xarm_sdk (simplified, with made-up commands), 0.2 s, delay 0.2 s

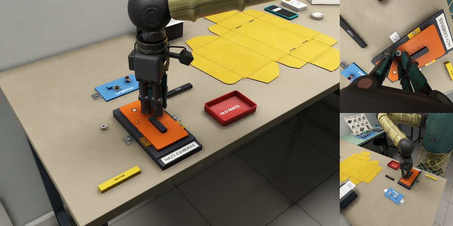R 759 62 50, -1 -1 -100, -71 71 0, 19. Base. Camera 205 328 536, 67 -37 -64, -48 -88 1
arm.set_servo_cartesian([758.7, 61.8, 49.9, -179.9, -0.5, -134.9])
arm.set_gripper_position(147)
base.move(0.0, 0.0, 0.0)

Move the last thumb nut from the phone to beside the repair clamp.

arm.set_servo_cartesian([763.7, 50.7, 50.4, -179.7, -0.2, -178.1])
arm.set_gripper_position(213)
